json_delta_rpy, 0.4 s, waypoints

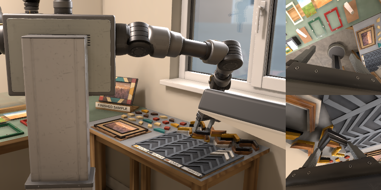R 438 -618 63, 38 18 -91, -44 90 0, 87. L 587 235 498, 0 0 -100, 0 -100 0, 110. Base. Camera -1146 -184 619, 97 -8 -23, -8 -100 2

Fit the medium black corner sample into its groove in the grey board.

{"right": {"position": {"x": -45.3, "y": 62.1, "z": -0.5}, "rotation": {"roll": 0.4, "pitch": -0.2, "yaw": 46.8}, "grip": 0.70}, "left": {"position": {"x": 0.3, "y": 0.0, "z": 0.1}}, "base": {"forward": -0.3, "left": 0.0, "turn_left": 0.0}}
